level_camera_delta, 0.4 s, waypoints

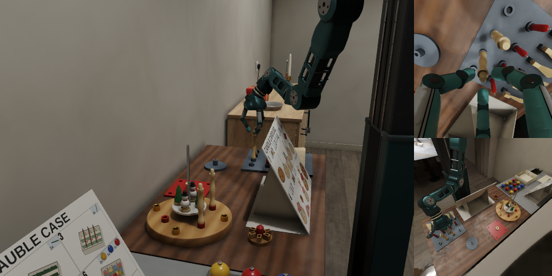R 206 450 1587, 0 100 0, 97 0 -25, 30, tips 0 -22 153, 20 12 153, -21 12 153. Base. Camera 612, 0 29 96, 100 1 0

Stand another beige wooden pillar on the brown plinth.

R500539499500500500470t500514497i484492495m516491495 B500500500
